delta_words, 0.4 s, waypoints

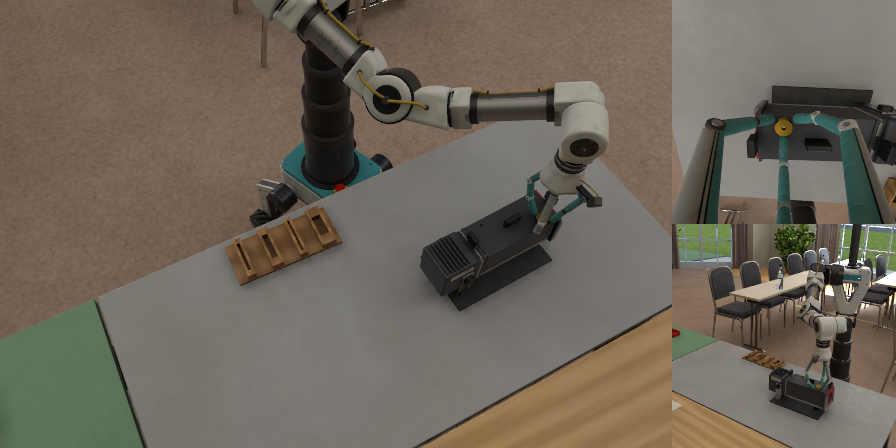R 411 1150 711, 0 100 1, -100 0 -3, 33, tips 0 -23 199, 19 11 199, -20 11 200. Base. Camera 1291, -2 85 52, 100 3 0

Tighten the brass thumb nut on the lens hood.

R up 1 ccw 39 close 1t500500500i500500500m500500500 B500500500
